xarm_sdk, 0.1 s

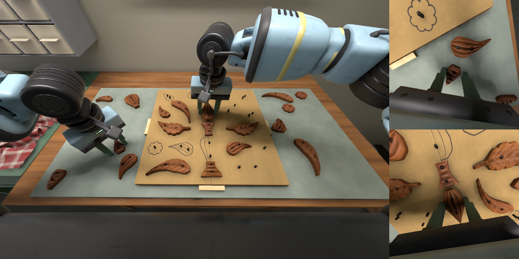R 532 -46 52, 1 0 -100, 6 100 0, 43. L 404 239 30, 0 0 -100, -77 64 0, 37. Base. Head 0 55. Camera 218 0 387, 57 0 -82, 0 -100 0
right.set_servo_cartesian([532.1, -46.4, 51.8, 179.9, 0.6, 176.8])
right.set_gripper_position(335)
left.set_servo_cartesian([403.5, 239.5, 29.6, -179.8, -0.2, -129.8])
left.set_gripper_position(288)
base.move(0.0, 0.0, 0.0)
head.move(0.0, 55.0)

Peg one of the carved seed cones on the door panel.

right.set_servo_cartesian([531.2, -46.3, 26.8, 180.1, 0.0, 176.8])
right.set_gripper_position(262)
left.set_servo_cartesian([404.5, 239.5, 28.6, -179.8, -0.2, -129.8])
left.set_gripper_position(2)
base.move(0.0, 0.1, 0.0)
